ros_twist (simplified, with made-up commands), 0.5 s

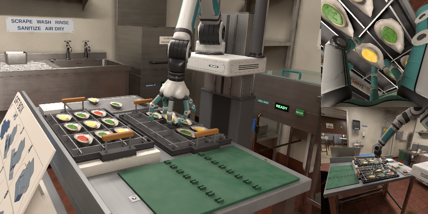R 499 254 42, 0 -10 -100, 24 97 -10, 64, tips 0 -60 146, 111 -36 129, 19 26 148, -17 23 148, -69 -22 147. Base. Camera 1187 1079 377, -59 -77 -26, -80 60 3

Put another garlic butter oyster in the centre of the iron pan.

twist: {linear: {x: -0.001, y: 0.000, z: -0.029}, angular: {x: 0.00, y: -0.04, z: 0.02}}
gripper: {position: 0.049}
thumb: {thumb_x: 0.000, thumb_y: 0.000, thumb_z: 0.000}
index: {index_x: 0.000, index_y: 0.000, index_z: 0.000}
middle: {middle_x: 0.000, middle_y: 0.000, middle_z: 0.000}
ring: {ring_x: 0.000, ring_y: 0.000, ring_z: 0.000}
little: {little_x: 0.000, little_y: 0.000, little_z: 0.000}
cmd_vel: {linear: {x: 0.000, y: 0.000}, angular: {z: 0.000}}
